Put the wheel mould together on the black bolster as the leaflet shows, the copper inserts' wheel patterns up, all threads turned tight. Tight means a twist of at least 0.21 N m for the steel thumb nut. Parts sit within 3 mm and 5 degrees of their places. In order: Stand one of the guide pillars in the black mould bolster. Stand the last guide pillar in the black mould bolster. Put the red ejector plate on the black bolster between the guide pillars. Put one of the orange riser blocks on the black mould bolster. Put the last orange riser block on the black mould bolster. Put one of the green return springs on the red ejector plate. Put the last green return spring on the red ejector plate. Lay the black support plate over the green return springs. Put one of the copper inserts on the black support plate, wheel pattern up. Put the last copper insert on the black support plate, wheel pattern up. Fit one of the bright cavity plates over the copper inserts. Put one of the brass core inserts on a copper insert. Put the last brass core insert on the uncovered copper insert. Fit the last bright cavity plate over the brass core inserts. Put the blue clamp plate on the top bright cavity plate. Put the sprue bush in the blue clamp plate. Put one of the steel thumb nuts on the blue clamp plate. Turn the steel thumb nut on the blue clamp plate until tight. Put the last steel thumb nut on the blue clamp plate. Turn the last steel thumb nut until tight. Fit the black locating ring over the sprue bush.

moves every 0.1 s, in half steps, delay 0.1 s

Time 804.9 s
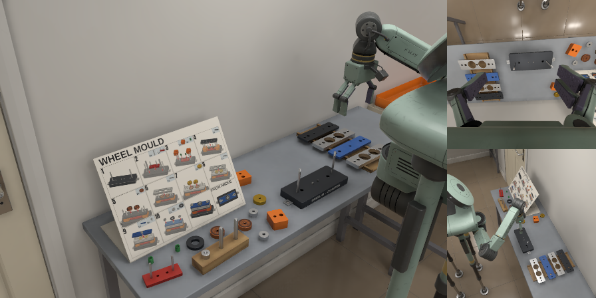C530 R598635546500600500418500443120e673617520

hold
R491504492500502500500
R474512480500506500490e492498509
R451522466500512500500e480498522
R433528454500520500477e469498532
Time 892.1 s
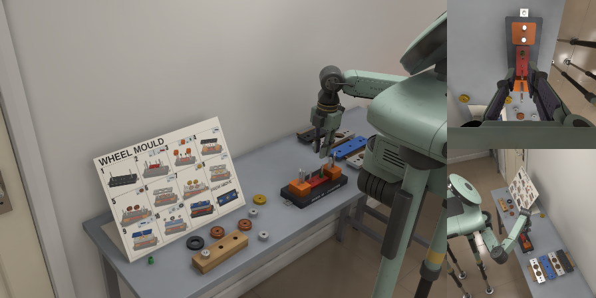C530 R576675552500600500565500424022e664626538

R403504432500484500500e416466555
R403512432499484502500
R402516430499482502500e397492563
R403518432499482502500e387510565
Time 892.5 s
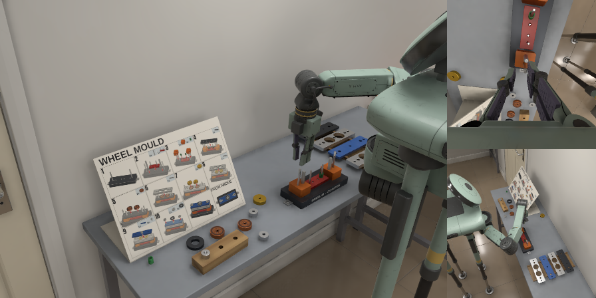C530 R556676538500600500574500433022e645620550

R401518432498482504500e381506556
R401516432498482504503e377492539
R404516431501480503500e373490528
R403518432501480503500e364518529
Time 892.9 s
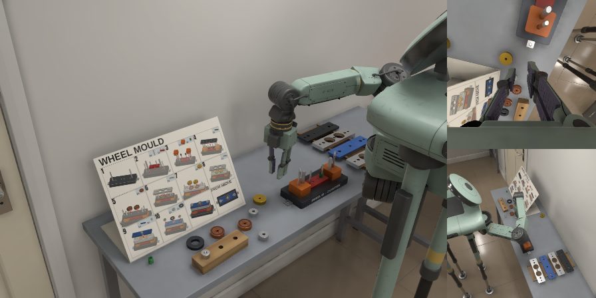C530 R535680524499600500582501443025e619619559

R403518432501480503500e365526521
R401518432498478504500e366516504
R403516432501478503500e374502490
R404516435501480503500
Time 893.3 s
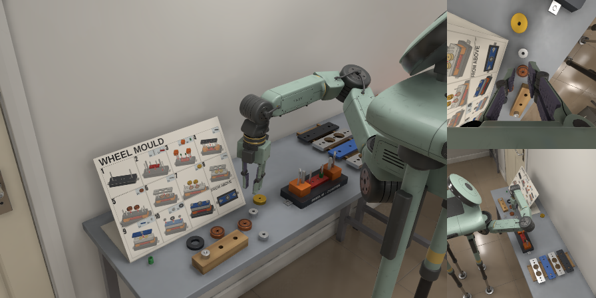C530 R515683510498600500590502457025e591622561

R405516433500480504500
R405516433500480504500
R404516435501480503500
R400516433501480503500
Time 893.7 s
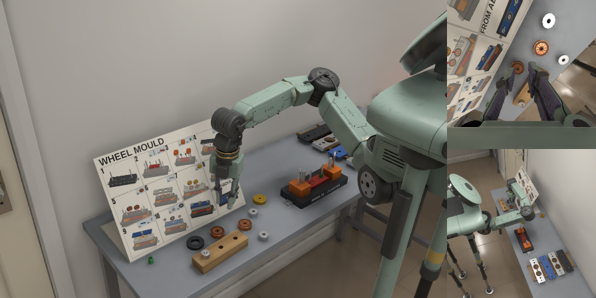C530 R495687496497600500595503470025e566623553

R400518433500480504500e398524448
R403516432500480504500
R406518436501482503500
R404518435501484503500
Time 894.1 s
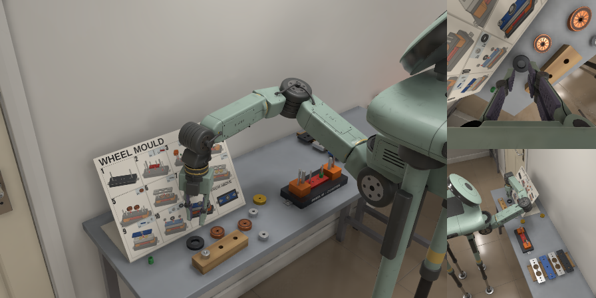C530 R475690482497600500599503483025e546628541

R402522434500484504500
R407524438500484504500
R416530447501486503500
R432534456501490503500
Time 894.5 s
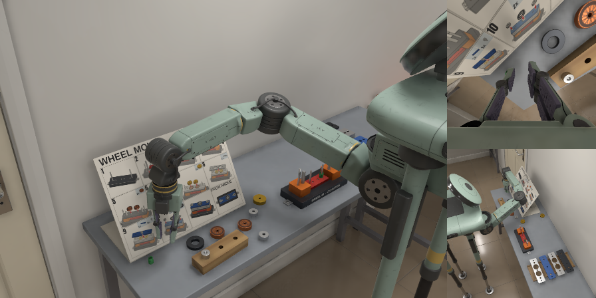C530 R456695469496600500600504494025e530633524

R453538471501494503500
R473536486500496504500
R488524497
R497508501499498502500
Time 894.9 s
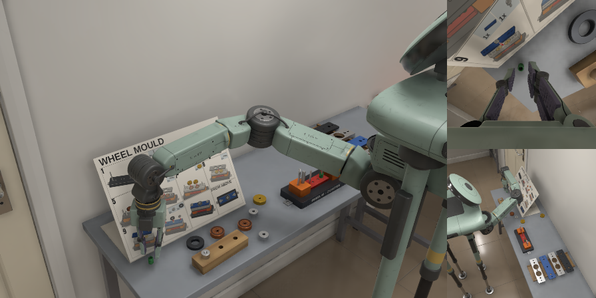C530 R450702465495600500600505497025e525638518

R499500502
hold
R499502502
R500510500500500496500
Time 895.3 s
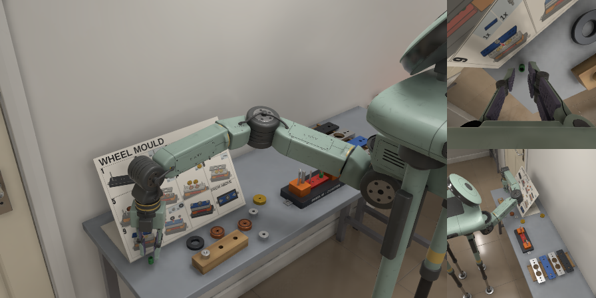C530 R449702465495600500600505498025e525638518

R498518499499500491500
R498526499499500491500
R498528499
R500526500
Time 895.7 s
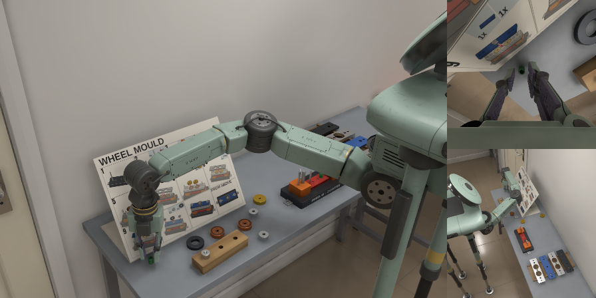C530 R449707465500600500600500498025e523641516

R500520500
R500510500
hold
hold
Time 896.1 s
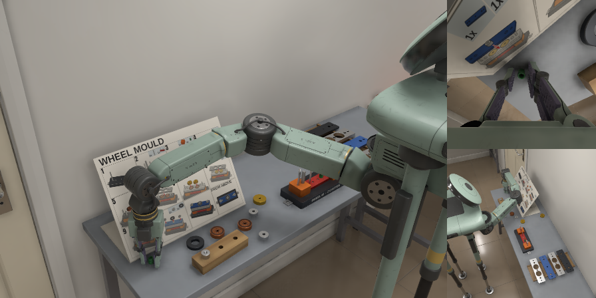C530 R449710465500600500600500498025e523642516

R499500502500500500482
hold
hold
hold
hold
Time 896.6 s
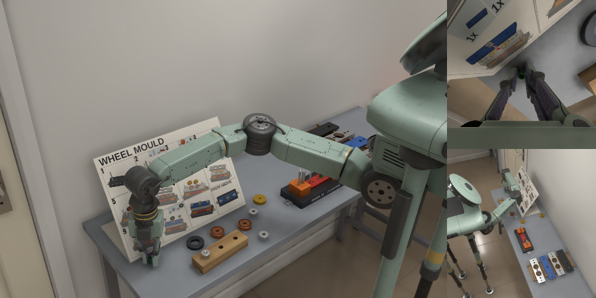C530 R449710465500600500600500498012e523642516

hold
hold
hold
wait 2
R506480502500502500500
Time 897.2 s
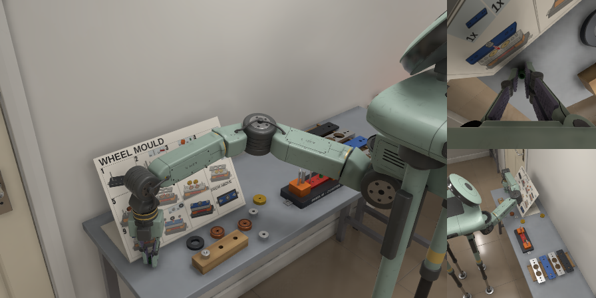C530 R449710465500600500600500498011e523642516

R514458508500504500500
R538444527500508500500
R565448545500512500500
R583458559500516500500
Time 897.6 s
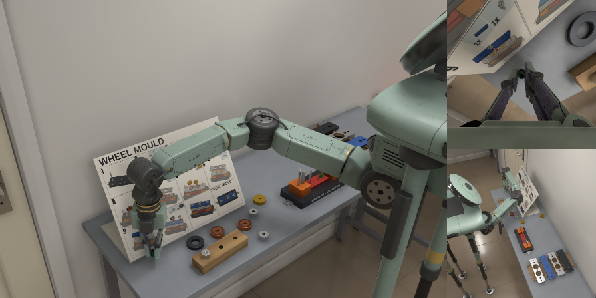C530 R454701468499600500600501494012e529635524

R593466563499516497500e571472584
R594474564500518496500
R596478565502520496500
R598478566501520498500
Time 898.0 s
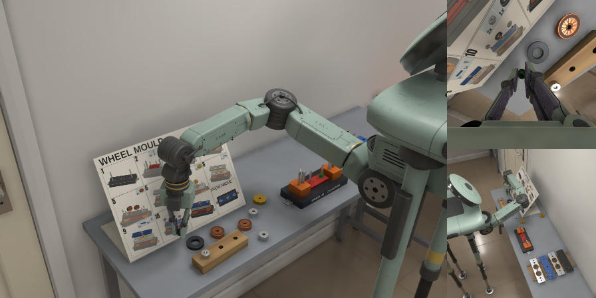C530 R473695481499600500598501482012e545629541

R598478566499520497500
R594478566499520497500
R595478567499522497500e604482553
R595478567499522497500e608488548
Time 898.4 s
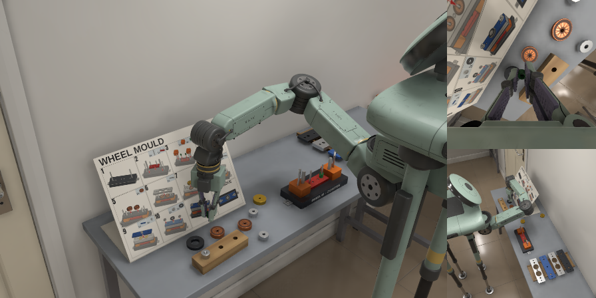C530 R493690494499600500595501468011e566624553

R598478566499522497500e610488538
R596478565501522498500e615488532
R597478568501524498500
R597478568499524497500
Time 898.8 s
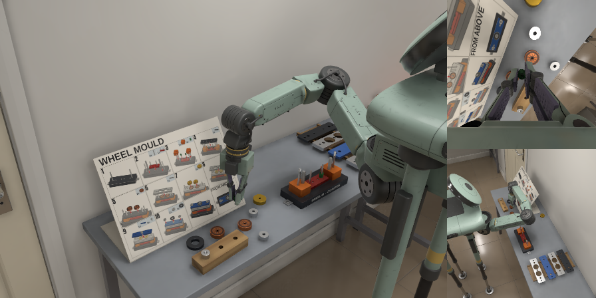C530 R513685508499600500588501453011e591621561

R594480564499522497500
R596480565501522498500e628506500
R597478568501520498500e629512492
R595478567499520497500e624516484
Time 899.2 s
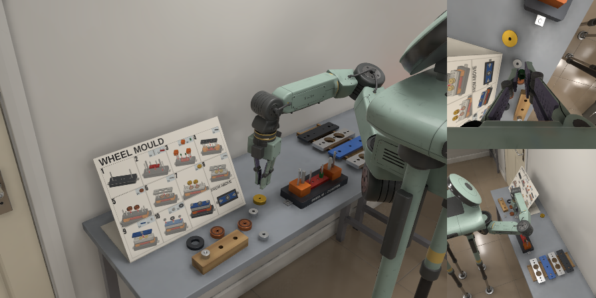C530 R533681521499600500580501440011e618622561

R594480566499520497500e622518474
R595480567501518498500e619520466
R597482568501518498500e616524458
R596488565499518497500e606530456
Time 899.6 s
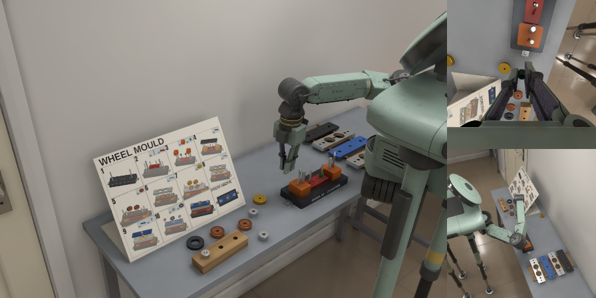C530 R553677535499600500571501430011e644627554

R593498563499516497500e600514443
R570520550501512498500e578496444
R550542535501508498500e554504460
R523550517
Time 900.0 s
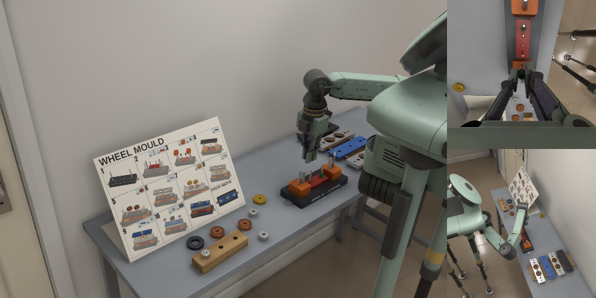C530 R570678546500600500563500423011e660630544

R508544508
R500526500
hold
hold
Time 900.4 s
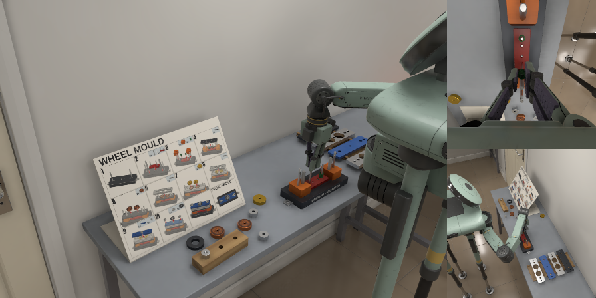C530 R572686547500600500563499422011e661632543

hold
R499502502
R499504502
R499508502
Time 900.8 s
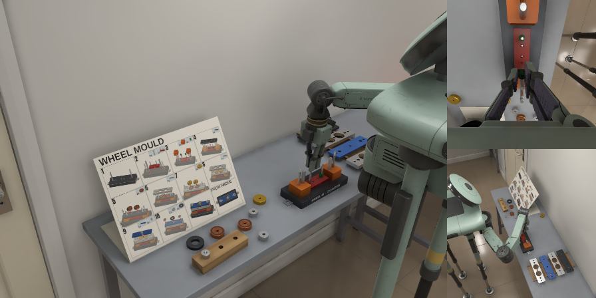C530 R571686547500600500563500422011e661632544

R500508500
R500508500
R500510500
R500508500
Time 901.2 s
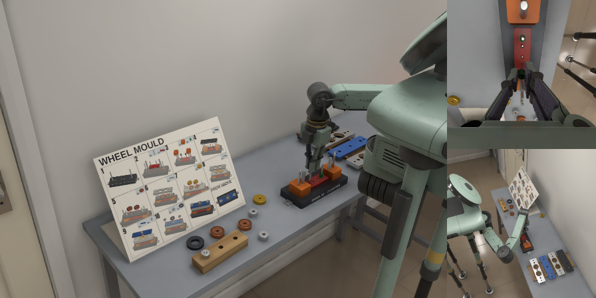C530 R571688548500600500563500422011e661633544

hold
hold
hold
R500512500
R500524500
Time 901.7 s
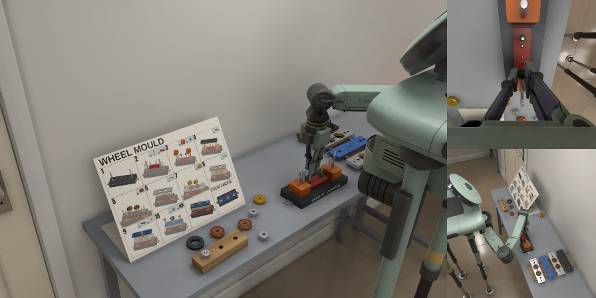C530 R571689548500600500563500422011e661633544

R500532500
R500532500
R500530500
R500528500502500501500
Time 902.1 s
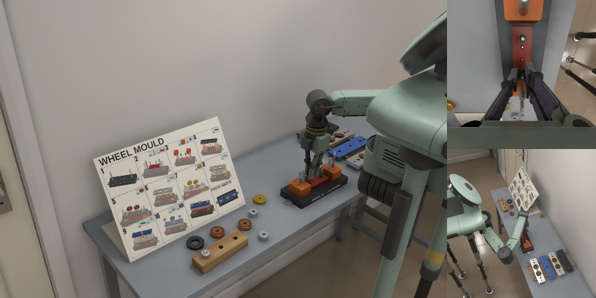C530 R571694547500600500563499422011e661635544

R500524500
R500518500
R500514500
R500512500
